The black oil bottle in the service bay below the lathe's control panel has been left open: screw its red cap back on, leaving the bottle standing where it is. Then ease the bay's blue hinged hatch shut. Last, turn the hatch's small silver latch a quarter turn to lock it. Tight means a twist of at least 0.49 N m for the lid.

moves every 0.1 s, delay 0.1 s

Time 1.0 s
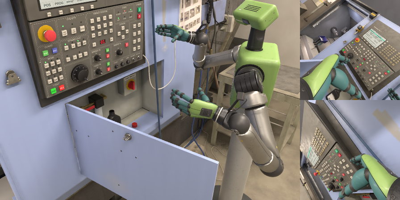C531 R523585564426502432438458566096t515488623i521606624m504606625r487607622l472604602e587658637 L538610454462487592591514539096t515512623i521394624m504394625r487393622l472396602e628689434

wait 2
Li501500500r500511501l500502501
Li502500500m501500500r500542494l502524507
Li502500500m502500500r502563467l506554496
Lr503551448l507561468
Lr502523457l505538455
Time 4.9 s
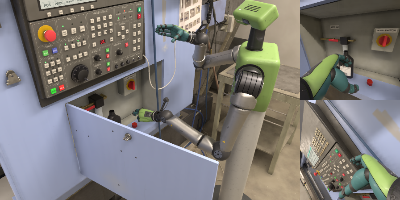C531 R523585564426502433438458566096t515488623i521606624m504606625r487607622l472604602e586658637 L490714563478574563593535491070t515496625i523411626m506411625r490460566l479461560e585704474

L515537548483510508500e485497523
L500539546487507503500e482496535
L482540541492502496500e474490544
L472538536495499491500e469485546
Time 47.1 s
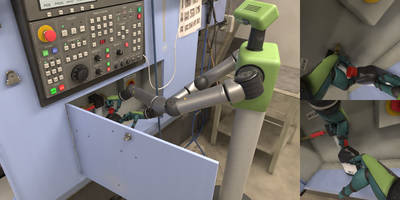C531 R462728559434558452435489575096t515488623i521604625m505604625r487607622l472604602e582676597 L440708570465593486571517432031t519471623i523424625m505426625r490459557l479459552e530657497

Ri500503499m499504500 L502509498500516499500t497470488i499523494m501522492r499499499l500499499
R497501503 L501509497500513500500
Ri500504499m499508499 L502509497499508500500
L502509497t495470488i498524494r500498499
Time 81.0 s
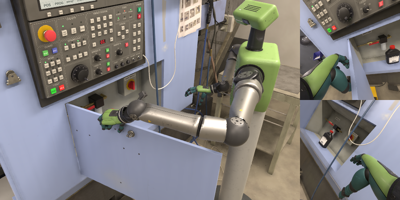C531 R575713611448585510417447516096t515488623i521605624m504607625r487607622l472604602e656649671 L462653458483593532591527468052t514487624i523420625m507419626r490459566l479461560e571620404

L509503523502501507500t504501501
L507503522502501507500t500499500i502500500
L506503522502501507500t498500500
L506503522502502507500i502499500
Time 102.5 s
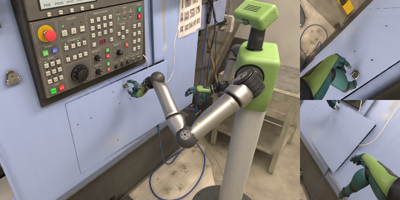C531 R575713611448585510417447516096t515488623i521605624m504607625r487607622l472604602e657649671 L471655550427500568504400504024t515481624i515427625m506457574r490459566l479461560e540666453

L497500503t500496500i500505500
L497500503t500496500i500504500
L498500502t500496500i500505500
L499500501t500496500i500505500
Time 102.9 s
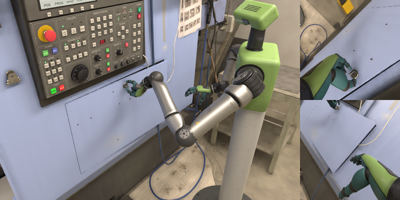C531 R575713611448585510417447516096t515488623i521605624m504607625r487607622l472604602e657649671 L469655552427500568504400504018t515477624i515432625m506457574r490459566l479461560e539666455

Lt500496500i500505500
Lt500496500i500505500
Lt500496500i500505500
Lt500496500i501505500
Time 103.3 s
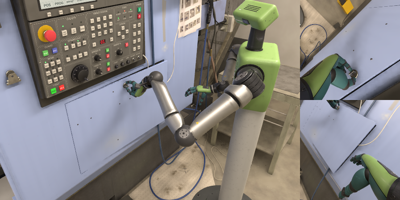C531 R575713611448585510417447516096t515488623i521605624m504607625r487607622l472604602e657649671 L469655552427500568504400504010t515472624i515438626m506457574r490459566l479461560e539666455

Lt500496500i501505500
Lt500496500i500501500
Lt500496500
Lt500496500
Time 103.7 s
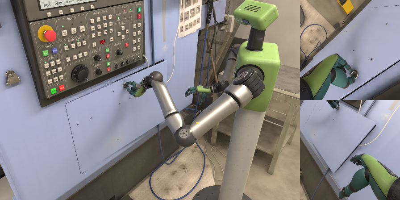C531 R575713611448585510417447516096t515488623i521605624m504607625r487607622l472604602e657649671 L469655552427500568504400504004t515468624i516441626m506457574r490459566l479461560e539666455

Lt500496500
Lt500496500
Lt499496500
Lt499496500
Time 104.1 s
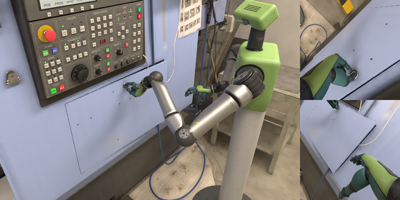C531 R575713611448585510417447516096t515488623i521605624m504607625r487607622l472604602e657649671 L469655552427500568504400504000t515463624i516440626m506456574r490459566l479461560e539666455

Lt500494498i501509497
Lt501493497i502510497m500500498r500500499l500500498
Lt501491497i502511497m500500497r500500498
Lt501491497m500500497r500500497l500500497
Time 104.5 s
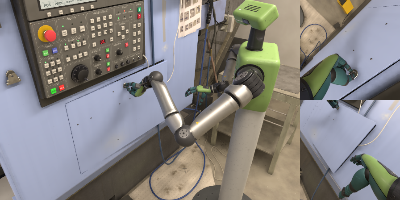C531 R575713611448585510417447516096t515488623i521605624m504607625r487607622l472604602e657649671 L469655552427500568504400504000t515461624i516444625m506456573r490459565l479461558e539666455

Lt500489497i501510497m500500497
Lt501488496i502510496r500500498
Lt501486495i502512495m500500498l500499499
hold
Lt501484494i502514495r500499499l501500499
Lt502483493i503515494m500500499
hold
Lt502481493i503517493m500500499r500500499l500500499
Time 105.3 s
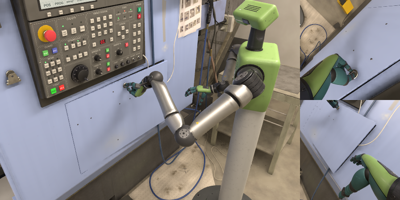C531 R575713611448585510417447516096t515488623i521605624m504607625r487607622l472604602e657649671 L469655552427500569504400504000t516461624i518445625m506456569r490459561l479460555e539666455

Lt501480492i502519492m500500499r500500498
hold
Lt501478490i501521490m500500499l500499499
hold
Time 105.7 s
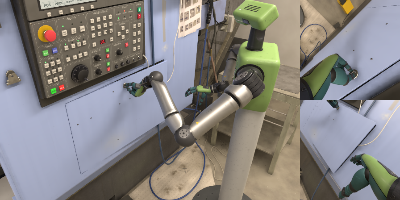C531 R575713611448585510417447516096t515488623i521605624m504607625r487607622l472604602e657649671 L469655552427500568504400504000t516461624i517446625m506456567r490458559l478459554e539666455

Lt503476489i504522489m500500499r500499499
hold
Lt504474488i505524488m500500499
hold
Lt503472487i504526487m500499499r500500499l500500499
Lt504471486i506526486m500499499
Lt504470485i506527485
Lt504469484i506528484m500500499r500499499
hold
Lt504467483i506530483m500500499l501499499
hold
Lt505466481i507532481m500500499r500500499
Lt505465480m500500499l500500499
Lt505464480i507533480
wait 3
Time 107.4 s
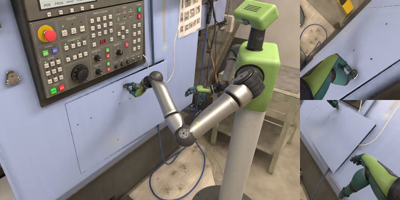C531 R575713611448585510417447516096t515488623i521605624m504607625r487607622l472604602e657649671 L469655552427500568504400504000t516460624i516446625m507455564r490457557l478458551e539666455

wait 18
L502500498
L504500495500501500500
L506500493500503500500
L507500491500503500500
L508500490500504500500
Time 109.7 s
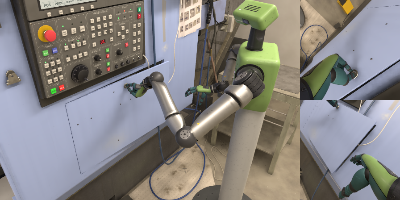C531 R575713611448585510417447516096t515488623i521605624m504607625r487607622l472604602e657649671 L471655549429500571504400504000t516460624i516446625m507455564r490457557l478458551e541666452

L510500488500505500500
L511500486500505500500
L512500484500506500500
L512500484500506500500
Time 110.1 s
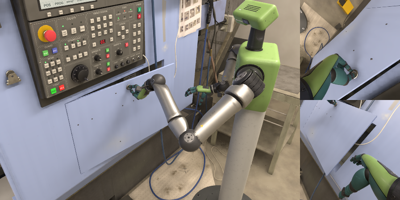C531 R575713611448585510417447516096t515488623i521605624m504607625r487607622l472604602e657649671 L475655544435500576504400504000t516460624i516446625m507455564r490457557l478458551e544664443

L511500484500506500500
L511500484500506500500
L510501484500506500500
L510500484501506500500
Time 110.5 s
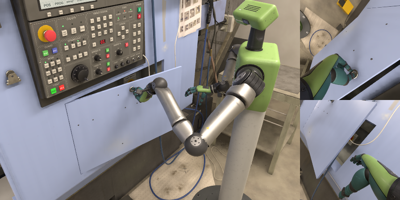C531 R575713611448585510417447516096t515488623i521605624m504607625r487607622l472604602e657649671 L480655537441500581504400503000t516460624i516446625m507455564r490457557l478458551e549661434

L510500484500506500500
L510500483500506500500
L510500483500506500500
L509500483500506500500
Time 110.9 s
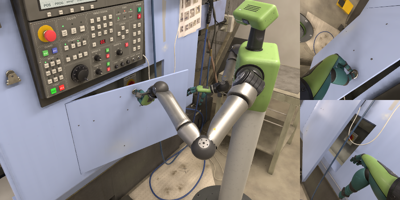C531 R575713611448585510417447516096t515488623i521605624m504607625r487607622l472604602e657649671 L484655530449500586505400503000t516460624i517446625m507455564r490457557l478458551e554656425

L509501484500506500500
L509500483500506500500
L509500483500506500500
L508500484500506500500
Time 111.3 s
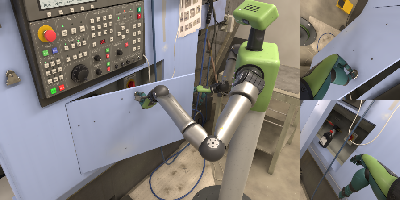C531 R575713611448585510417447516096t515488623i521605624m504607625r487607622l472604602e657649671 L487655523456500590505400503000t516460624i517446625m507455564r490457557l478458551e560649417

L507501486501505500500
L506501488500504500500
L505500490500504500500
L505500492500504499500
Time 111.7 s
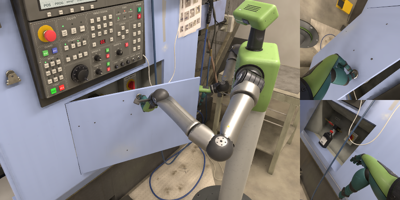C531 R575713611448585510417447516096t515488623i521605624m504607625r487607622l472604602e657649671 L489655518462500592505400502000t517460624i517446625m507455564r490457557l478458551e564644412

L504500494i507534479m500500499r499499499
L503500497500501500500
L503500499
hold
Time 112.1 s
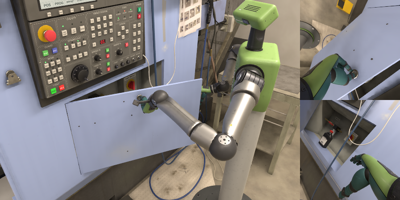C531 R575713611448585510417447516096t515488623i521605624m504607625r487607622l472604602e657649671 L490655516464500593505400502000t517460624i517446625m507455563r490457556l478458551e565642410

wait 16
Lt503465480
hold
hold
hold
hold
hold
hold
hold
hold
hold
R496494497496502504500t500509501i500491501m500495500r500496500l500497502
R490488493491503507500m500494500r500495500
R484482488485505510500m500494500r500495500l500497502
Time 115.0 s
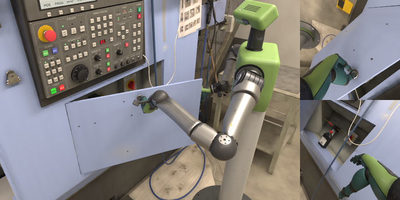C531 R573711610445583508419445520094t515493624i521600625m504604625r488604622l472603603e656650671 L490655516464500593505400502000t517460624i517446625m507455563r490457556l478458551e565642410

R480476485481506513500m500494500r500495500l500496502e487511497
R478474483480506514500t500501500r500495500l500496502e484514495
R476473483479507515500e482518493
R477474483479507515500e480522490
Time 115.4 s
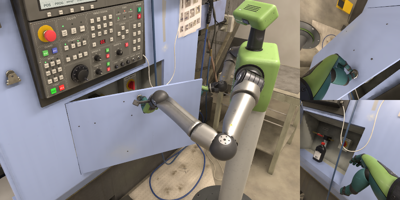C531 R564700602431572491432440543084t515497624i521596625m504597625r488598622l472598606e650656668 L490655516464500593505400502000t517460624i517446625m507455563r490457556l478458551e565642410

R476474482478507516500e478524488
R476474483478507516500e477525485
R475473485478506516500e477524484
R475472490478505516500e480518487
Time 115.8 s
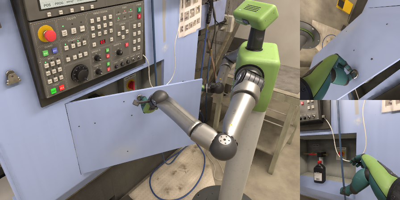C531 R553688595415548479452445568084t515497624i521596625m504597625r488597622l472597606e640666663 L490655516464500593505400502000t517460624i517446625m507455563r490457556l478458551e565642410

R475473496478503515500e483512490
R474471499478502516500e484509491
R473472501479502516500e484509491
R470475504482501514500e482507491
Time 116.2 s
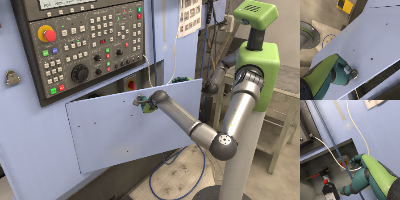C531 R541675593406519472466461586084t515497624i521596625m504597625r488597622l472597606e633670658 L490655516464500593505400502000t517460624i517446625m507455563r490457556l478458551e565642410

R468480506485501511500e485509489
R469487506491501506500e493513488
R472493507496500503500e499516487
R478496507499500501500e502514489
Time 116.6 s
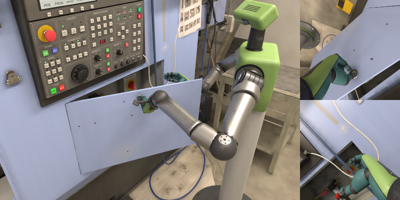C531 R527666595404501471472474592084t515497624i521596625m504597625r488597622l472597606e629675653 L490655516464500593505400502000t517460624i517446625m507455563r490457556l478458551e565642410

R484498506e501510491
R491500504e501506495
Lt502465481i507535478
hold
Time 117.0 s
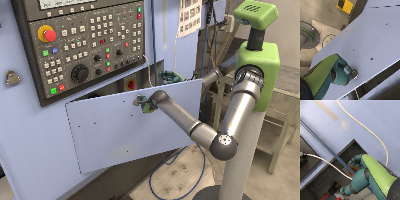C531 R521666597404500471472474592084t515497624i521596625m504597625r488597622l472597606e629678651 L490655516464500593505400502000t517460624i517446625m507455563r490457556l478458551e565642410

hold
hold
R492499500t500504500i500495500m500497500r500497500e498505494
R484499501t500506500i500493500m500494500r500495500l500498501e496511488
R479500500t500506500i500493500r500495500e494513484
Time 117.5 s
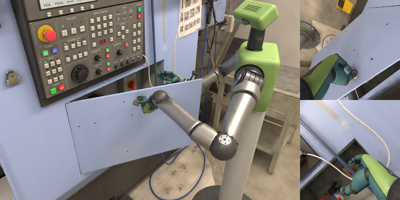C531 R518665597404500471472474592077t515501624i521592625m504594625r488594622l472597606e628680648 L490655516464500593505400502000t516460624i517446625m507455563r490457556l478458551e565642410

R478501499t500506500i500493500m500495500r500495500l501498501e492514482
R478500497t500506500i500493500m500495500r500495500l501496502e491514480
R478500495t500506500i500493500m500495500r500495500e489513480
R478500494t500505500i500494500m500495500r500495500l500496501e486509482
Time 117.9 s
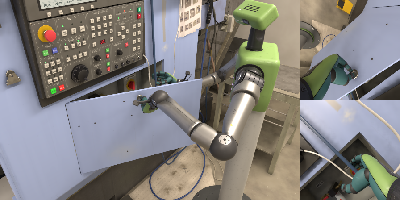C531 R508666596404500471472474592062t515508624i521583625m504587625r488588622l473593608e624686640 L490655516464500593505400502000t516460624i517446625m507455563r490457556l478458551e565642410

R478499494t500505500i500494500m500495500r500495500l500495501e486508482
R481499495t500505500i500495500m500495500r500495500l500493501e489509481
R483500496t500504500i500495500m500495500r500495500l500493501
R486500496t500504500i500495500m500495500r500495500l500494500
